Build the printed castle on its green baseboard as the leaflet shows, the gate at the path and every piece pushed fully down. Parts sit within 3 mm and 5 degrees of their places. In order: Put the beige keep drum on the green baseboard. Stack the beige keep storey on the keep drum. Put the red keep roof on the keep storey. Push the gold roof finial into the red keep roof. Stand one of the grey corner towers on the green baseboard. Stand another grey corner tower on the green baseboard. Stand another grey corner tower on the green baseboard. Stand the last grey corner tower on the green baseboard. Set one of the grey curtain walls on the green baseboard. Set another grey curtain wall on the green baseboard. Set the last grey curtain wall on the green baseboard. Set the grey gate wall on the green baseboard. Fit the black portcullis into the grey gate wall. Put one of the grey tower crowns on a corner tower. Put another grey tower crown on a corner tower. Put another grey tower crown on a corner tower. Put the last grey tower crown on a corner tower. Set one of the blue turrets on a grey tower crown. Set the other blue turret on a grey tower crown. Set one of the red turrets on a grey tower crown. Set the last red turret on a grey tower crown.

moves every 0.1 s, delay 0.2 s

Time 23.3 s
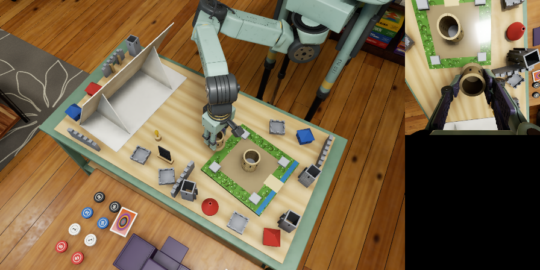C562 R512709358500600500431500427044e503668444

R542493487500495500500
R534510490500496500500
R525522493500497499500
R514523495
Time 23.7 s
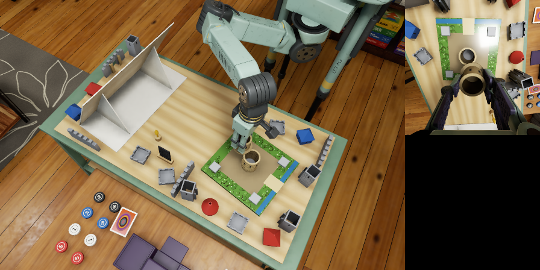C562 R531704352499600500437500422044e506665435

R504516498
R501509500
R500504500
hold
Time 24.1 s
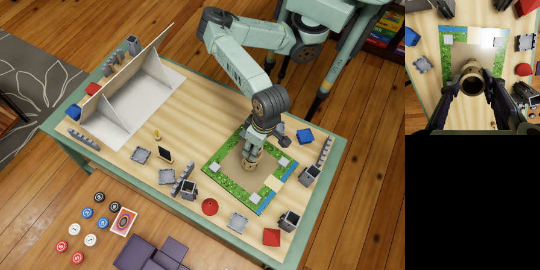C562 R536712350500600500439500421044e505668433

hold
hold
R500501501
R500503501500500501500
R500505500
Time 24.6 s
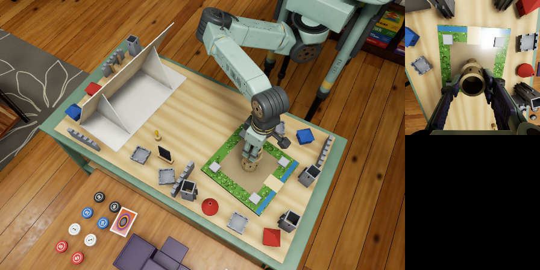C562 R536713350500600500439500421044e504668433

R500505500
R500505500
R500505500
R500506500
